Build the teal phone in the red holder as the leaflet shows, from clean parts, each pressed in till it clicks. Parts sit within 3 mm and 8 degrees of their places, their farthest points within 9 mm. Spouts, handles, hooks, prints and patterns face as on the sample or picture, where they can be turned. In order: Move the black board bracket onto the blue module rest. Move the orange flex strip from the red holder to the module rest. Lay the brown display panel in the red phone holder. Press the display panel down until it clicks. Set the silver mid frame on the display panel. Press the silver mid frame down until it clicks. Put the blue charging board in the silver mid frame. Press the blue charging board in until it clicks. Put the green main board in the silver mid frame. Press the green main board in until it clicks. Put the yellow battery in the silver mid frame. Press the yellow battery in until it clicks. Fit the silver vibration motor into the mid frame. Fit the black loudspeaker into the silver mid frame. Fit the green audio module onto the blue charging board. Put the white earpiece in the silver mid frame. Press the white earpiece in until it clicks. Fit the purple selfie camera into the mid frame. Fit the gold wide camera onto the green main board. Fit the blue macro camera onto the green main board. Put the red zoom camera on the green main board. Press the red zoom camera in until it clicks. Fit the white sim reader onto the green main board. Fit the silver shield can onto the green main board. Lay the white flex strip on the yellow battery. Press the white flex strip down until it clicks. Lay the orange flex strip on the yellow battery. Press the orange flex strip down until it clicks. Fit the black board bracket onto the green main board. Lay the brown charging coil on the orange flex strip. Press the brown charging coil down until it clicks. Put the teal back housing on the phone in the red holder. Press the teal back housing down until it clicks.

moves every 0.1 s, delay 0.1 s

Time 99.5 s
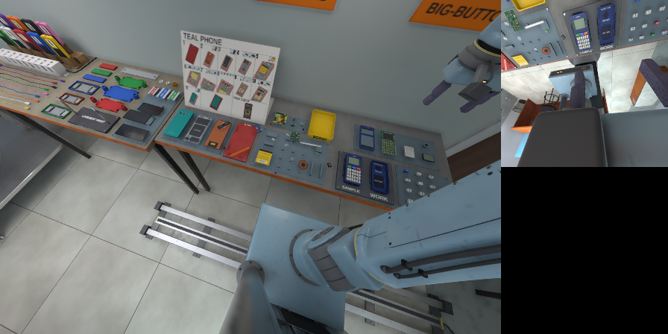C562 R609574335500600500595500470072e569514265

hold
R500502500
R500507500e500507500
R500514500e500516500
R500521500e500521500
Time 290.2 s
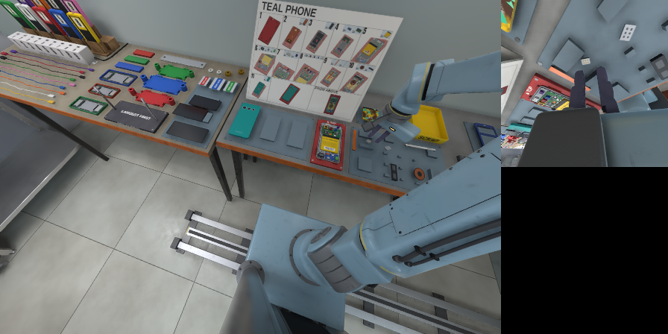C562 R602614340500600500560500420017e580519276

R505508498
R502507499
R501507499
R500505499
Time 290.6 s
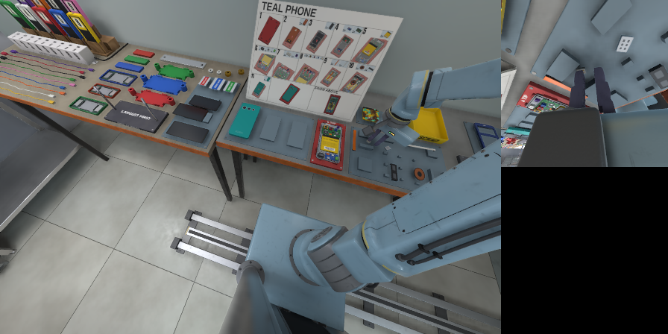C562 R604618339499600500560500420014e583520276

R500503500
R500502499
R500502497
R500502496
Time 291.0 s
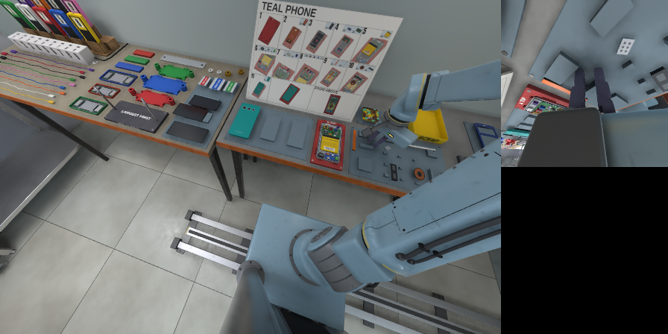C562 R604619339500600500560501420014e584520277

R501502496
hold
hold
hold
R500497499
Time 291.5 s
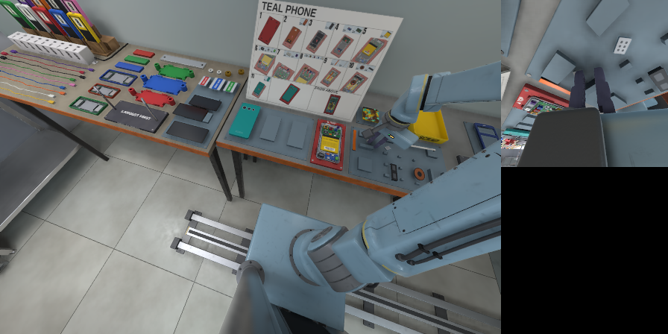C562 R604619338499600501560501420014e583520276

R500492499499500500503
R497487502
R494486505
R494491505
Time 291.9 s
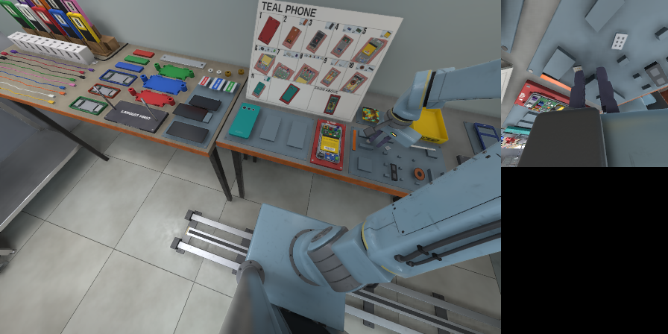C562 R604616338499600500560500420017e582519275

R495497504
R497499503
hold
hold
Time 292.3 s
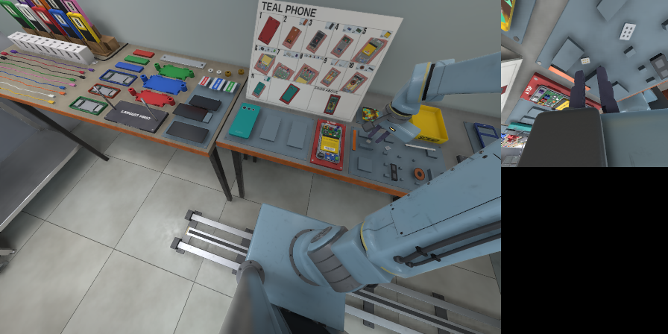C562 R601614340500600500560500420017e580518275

hold
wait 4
R503505499501500500497
R505509498501499500500
R506510497
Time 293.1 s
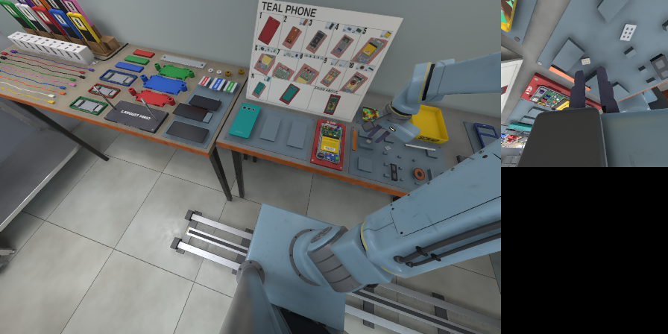C562 R602615340499600500560500420017e581519275

R505508498
R503507499
R500506500
R499505500
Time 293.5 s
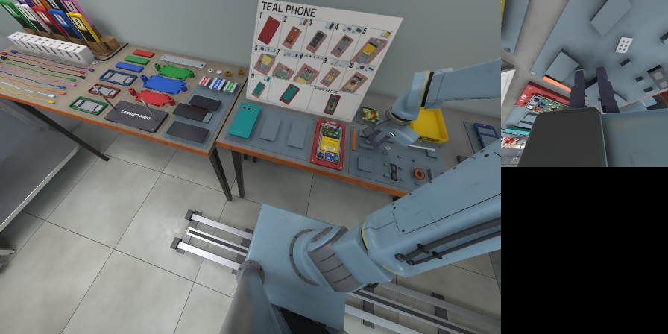C562 R604618339499600500561501421015e583520276

R500503500
R500502498
R499502497
R499502496
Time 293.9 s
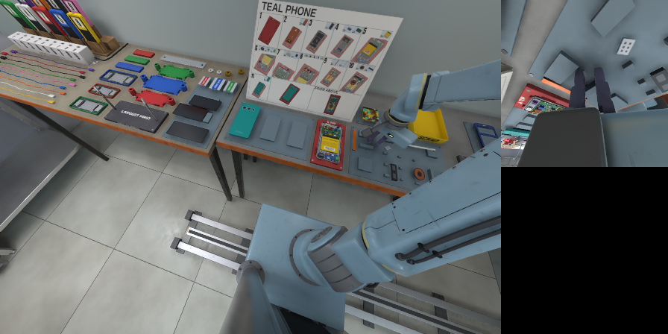C562 R604619339500600501561501421014e583520277

R499502496
hold
hold
hold
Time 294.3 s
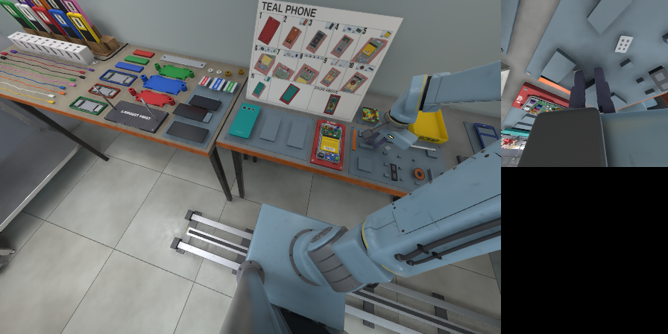C562 R604619338500600501561501421014e583519276

R500497499
R499492499499500500503
R497487503
R495486506
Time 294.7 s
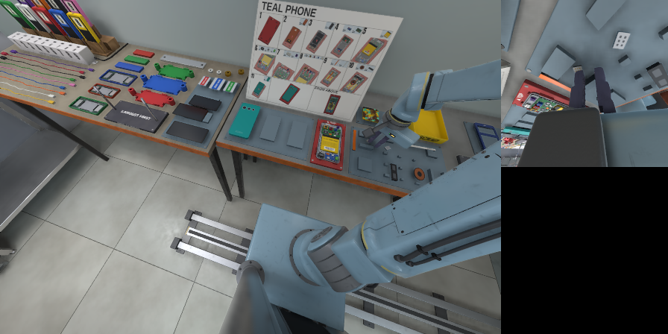C562 R603617338500600500561500421016e582519275

R495491506
R495496504
R498499503
hold
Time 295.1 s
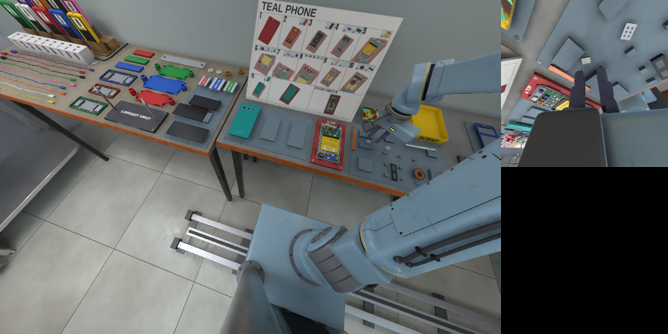C562 R601614340500600500561500421017e580518275

hold
hold
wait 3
R499506500
R499511501
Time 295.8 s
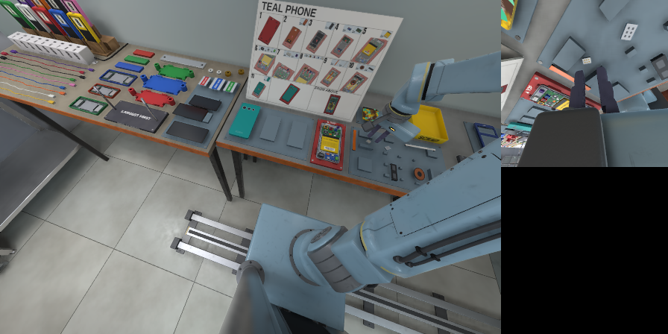C562 R601614340500600500561500421017e580518275

R499512501
R499509501
R499505500
hold
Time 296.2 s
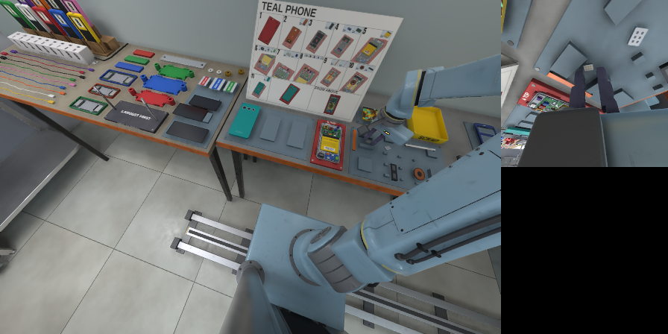C562 R601619341500600500561500421017e582520277

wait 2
R500500501
R501501501
R501503500
R500504500
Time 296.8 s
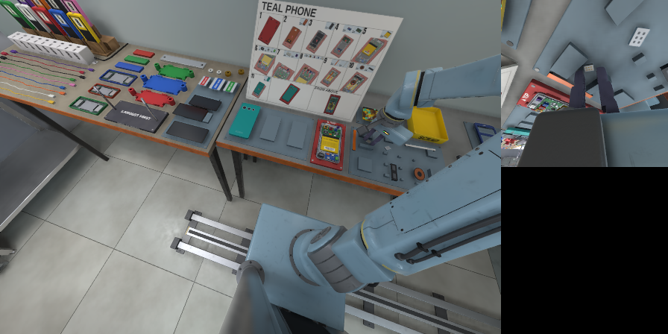C562 R601619341500600500561500421017e582520278

hold
hold
hold
R500500500500500500483
hold
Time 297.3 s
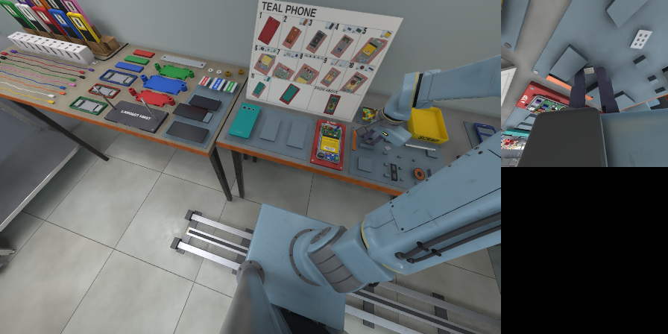C562 R601620341500600500561500421017e582520278

hold
hold
hold
hold
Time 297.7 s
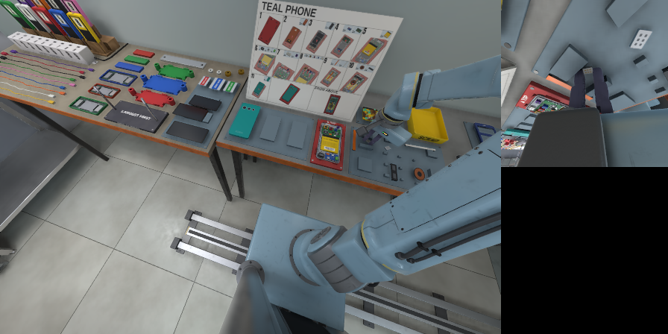C562 R601620341500600500561500421012e582520278

hold
hold
R500493500
R499486500500499500500
R490481502500493500500
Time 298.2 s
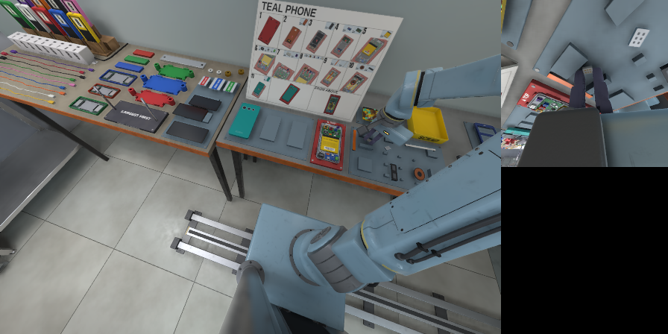C562 R601618341500600500561500421011e582520278

R480481504500487500500
R467486506500479500500
R459494508500473500500e491497498
R458500509500473500500
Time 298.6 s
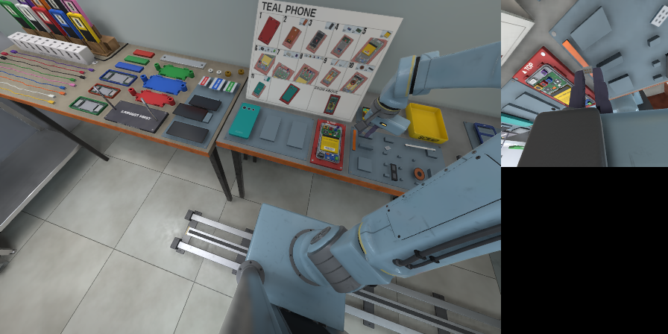C562 R590611343500600500579500439011e576517275

R462504508500475500500
R471506506500481500500
R481507504500488500500
R491505501500494500500
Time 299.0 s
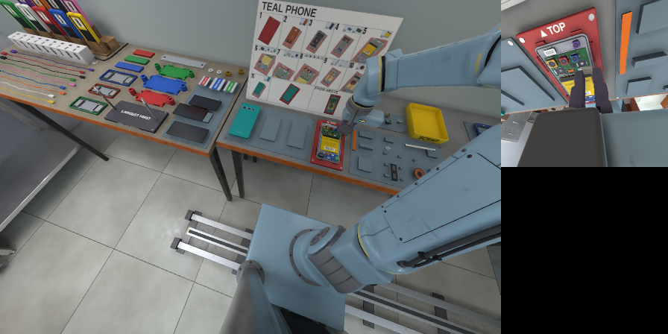C562 R575613345500600500595500468011e574517277

R497502500
hold
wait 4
R500503500
R501506500500500501500
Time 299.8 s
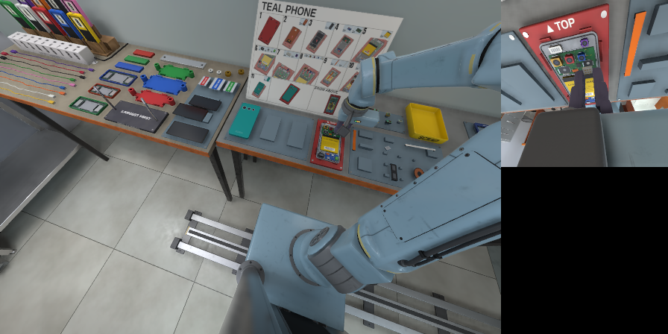C562 R574614346500600500596500471011e574518278

R501506500
R500505500
hold
hold
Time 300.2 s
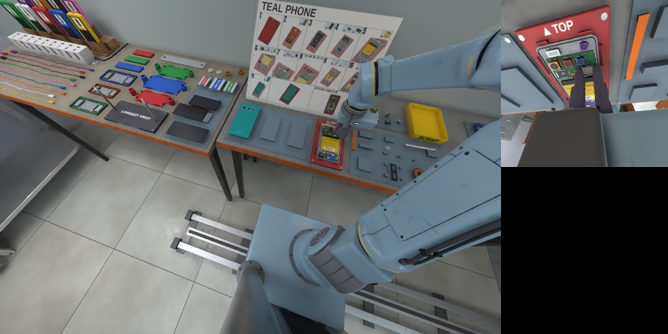C562 R574616346499600500596501471011e576518279

hold
R501501500
R501502500
R500504500
